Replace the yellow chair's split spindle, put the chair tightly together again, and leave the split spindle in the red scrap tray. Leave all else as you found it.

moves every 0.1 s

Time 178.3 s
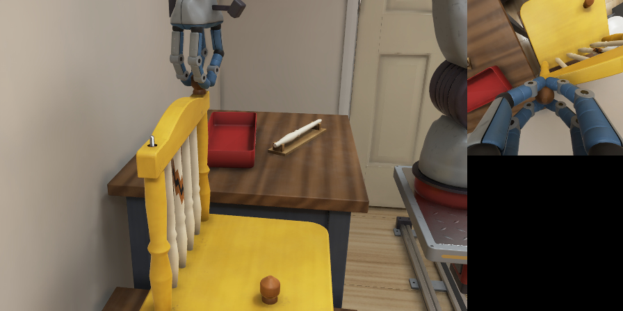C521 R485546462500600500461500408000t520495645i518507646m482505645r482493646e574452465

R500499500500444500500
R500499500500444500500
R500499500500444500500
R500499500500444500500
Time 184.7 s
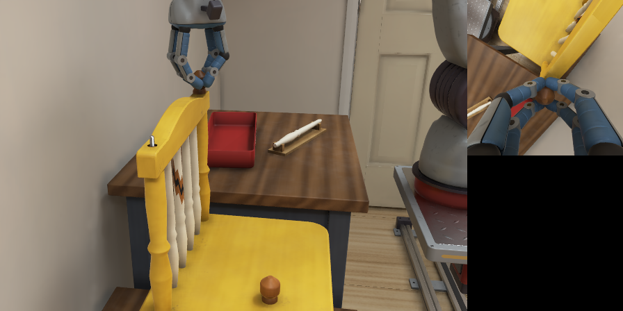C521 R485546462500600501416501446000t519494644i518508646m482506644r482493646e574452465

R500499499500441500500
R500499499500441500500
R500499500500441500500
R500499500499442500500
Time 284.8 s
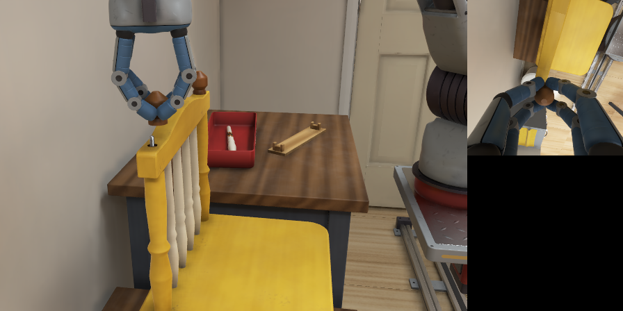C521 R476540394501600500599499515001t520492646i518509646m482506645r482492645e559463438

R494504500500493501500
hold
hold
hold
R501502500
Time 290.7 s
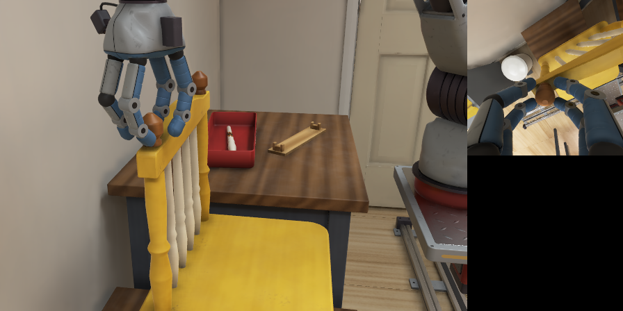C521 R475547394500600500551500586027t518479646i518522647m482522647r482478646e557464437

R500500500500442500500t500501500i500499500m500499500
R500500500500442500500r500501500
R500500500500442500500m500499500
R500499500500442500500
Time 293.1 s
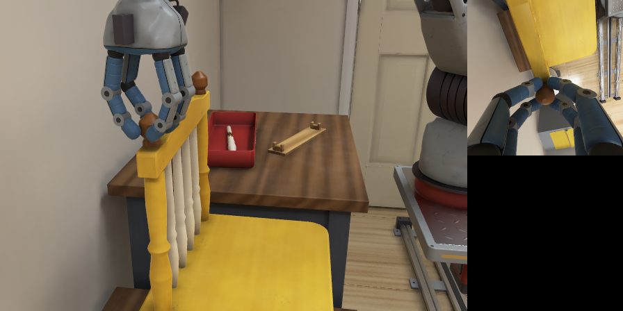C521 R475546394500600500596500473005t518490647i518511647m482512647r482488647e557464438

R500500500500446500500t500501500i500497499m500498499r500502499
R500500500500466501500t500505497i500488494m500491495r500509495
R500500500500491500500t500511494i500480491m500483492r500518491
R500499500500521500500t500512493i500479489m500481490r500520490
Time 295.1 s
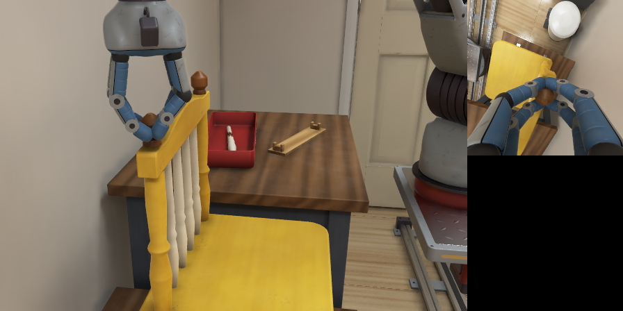C521 R475546393500600500401500484000t519495645i518506646m482508645r482491646e557464437

R500498500500558500500
R500498500500559500500
R500498500500559500500
R501498500500558500500i500480489
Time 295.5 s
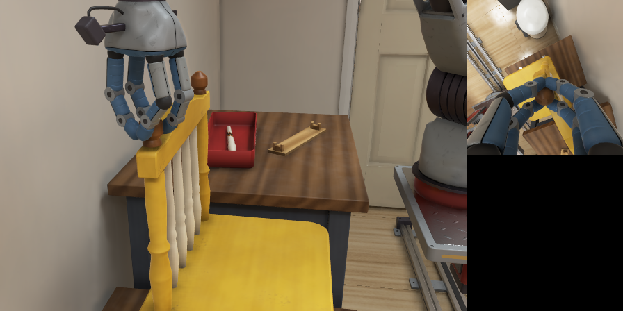C521 R475546394500600500422500562000t519495645i518506646m482508645r482491646e557464437

R500498500499558500500
R500498500500559500500
R500498500500559500500
R500498500500558500500
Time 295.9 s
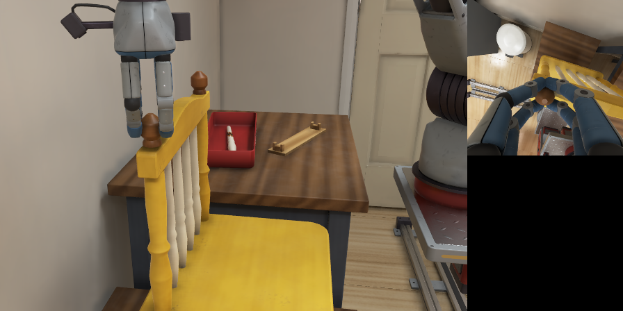C521 R475546394500600500483500599000t519495645i518506646m482508645r482491646e557464437

R500498500500558500500
R500498500500558500500
R500498499500555500500m500481490
R500498499500535500500t499505497i500488493m500488494r500513493
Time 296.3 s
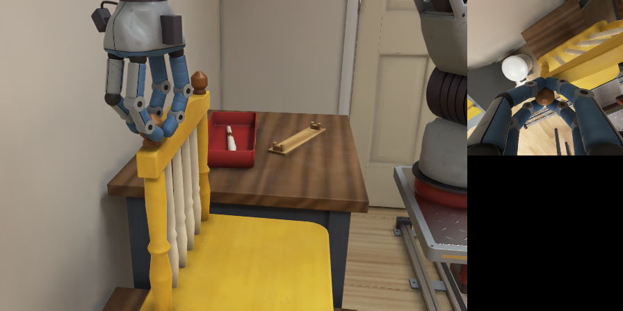C521 R475546394500600500568500574000t519495645i518506646m482508645r482491646e557464438

Rt499493500i500502498m500502499r500499498
Rt499486502i500513501m500511501r500489501
Rt499485502i500514501m500512501r500488501
R500499500t499489502i500513502m500512502r500489502
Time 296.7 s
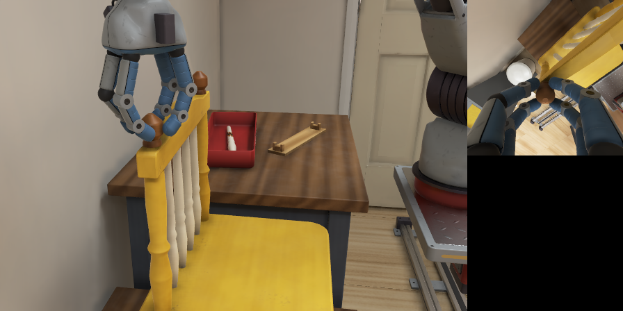C521 R475546393499600500576501565018t518483646i518516646m482516646r482483646e557464437

Rt500496501i500506501m500505501r500495501
R500501501500496500500t500500501i500501500m500501500r500499500
R500500500500477500500t500501500m500499500
R500500500500456500500
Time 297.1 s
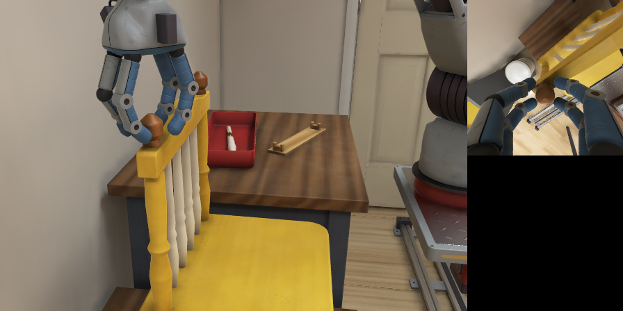C521 R475546394499600500567500574026t518479647i518521647m482521647r482479647e557464437

R500500500500444500500
R500501500500442500500
R500500500500442500500
R500500500500442500500
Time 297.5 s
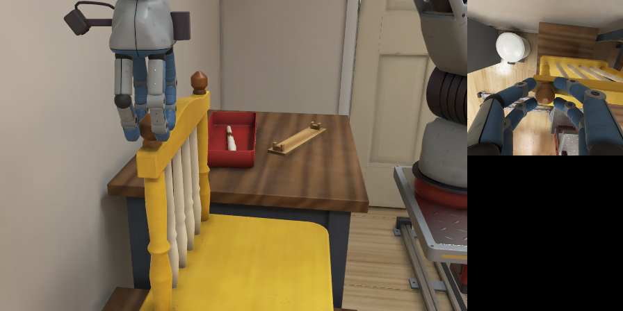C521 R475546393500600500492500600026t518479647i518521647m482521647r482479647e557464437

R500500500500442500500
R500501500500442500500
R500500500500442500500
R501500500500441500500
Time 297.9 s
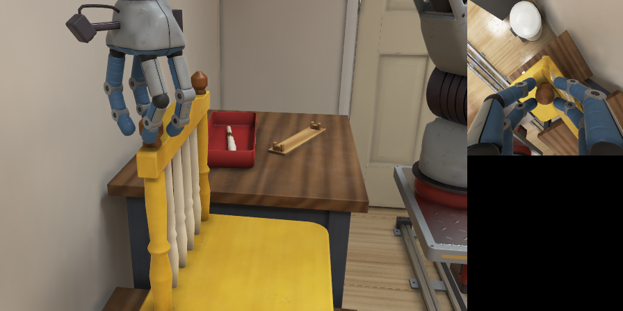C521 R475546393500600500428500570026t518479647i518521647m482521647r482479647e557464437

R500500500500441500500
R500500500500442500500
R500500500499442500500
R500500500499442500500
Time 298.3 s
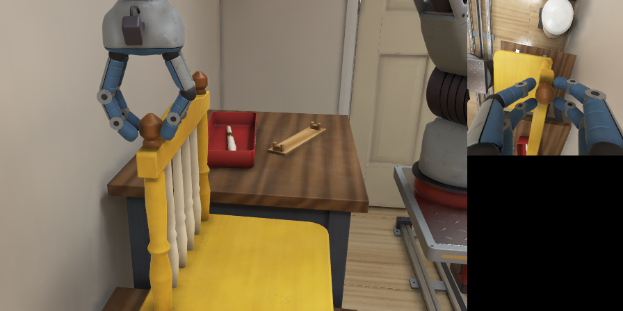C521 R475546393500600500400500494026t518479647i518521647m482521647r482479647e557464437

R500500501500442501500
R500500500500442501500
R500500500500442500500
R499501500500441500500
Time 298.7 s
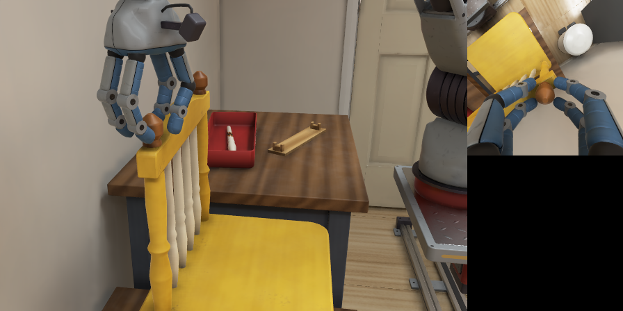C521 R475546393500600500437499422026t518479647i518521647m482521647r482479647e557464438

R500500500500441500500
R500500500500442500500t500502500i500498500m500498500r500502500
R500500500500442501500t500505500i500495500m500495500r500505500
R500500500500442501500t500505500m500495500
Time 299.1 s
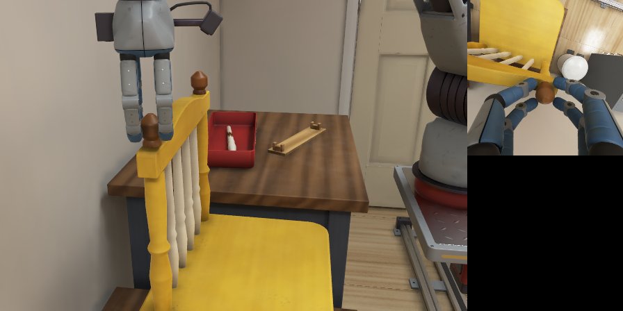C521 R475546394500600500525500403022t518481647i518519647m482519647r482481647e557464438

R501500500500442500500t500505500i500495500m500495500r500505500
R500500500500442500500t500505500i500495500m500495500r500505500
R500500500500442501500t500505500i500495500m500495500r500505500
R500500500500441501500t500505500i500495500m500495500r500505500
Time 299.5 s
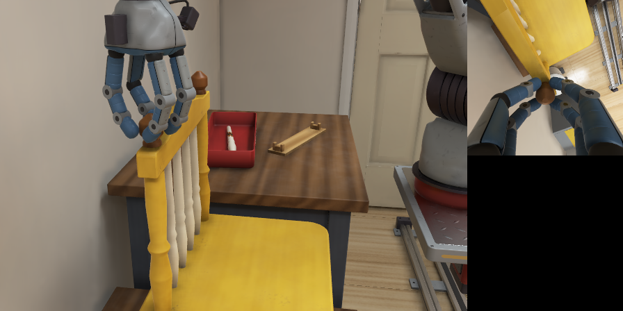C521 R475546394500600500588500453009t518488647i518513647m482513647r482487647e557464438

R500500500500441500500i500495500m500494500r500505500
R500500500500446500500t500501500i500499500m500499500r500501500
R500501500500466500500t500507497i500490496m500490496r500511496
R500501500500490500500t500513494i500482491m500481491r500519491
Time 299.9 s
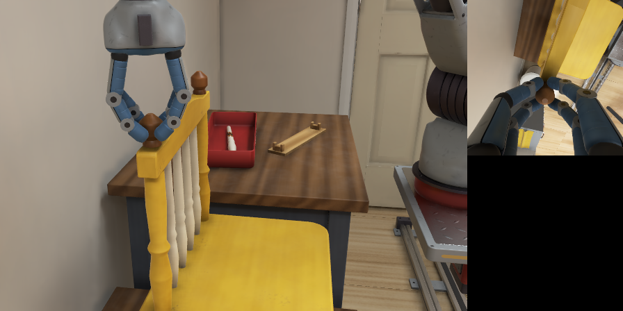C521 R475546394500600500598500522003t519491647i518510647m482510647r482489647e557464438

R500500500500521500500t500517491i500476487m500476487r500524487
R500500500500545500500i500478488m500478488
R500499500500556500500t499513493i500479489r500521489
R499499500500558500500
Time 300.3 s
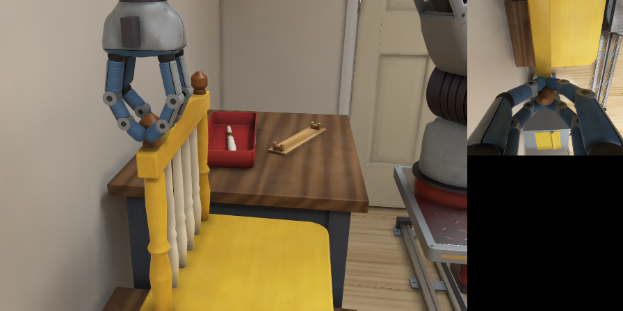C521 R475546393500600500598500482000t520495645i518507645m482506645r482493645e557464438

R500499500500558500500
R500499500500559500500
R500499500500559499500
R500499500500558499500
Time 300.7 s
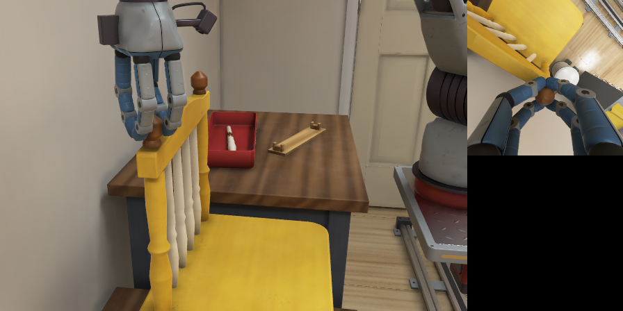C521 R475546393500600500544500410000t520495645i518507645m482506645r482493645e557464437

R500499501500558499500
R500499501500558500500
R500499500500559500500
R500498500500559500500
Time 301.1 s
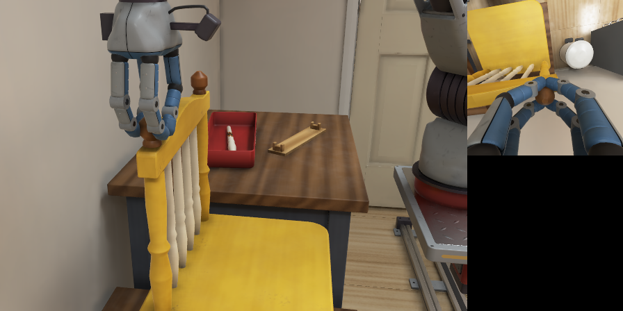C521 R475546393499600500464500407000t520495645i518507645m482506645r482493645e557464437

R500498500500558499500
R500499500500558499500
R500499500500558500500
R500498500500559500500
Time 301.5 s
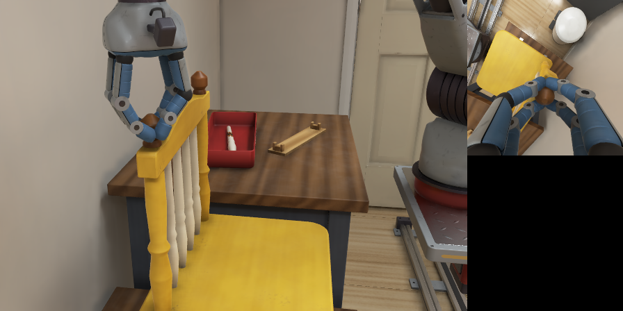C521 R475546394500600500407500464000t520495645i518507645m482506645r482493645e557464437

R500498500500559500500
R500498500500558500500
R500498500500558500500
R500498500499558500500
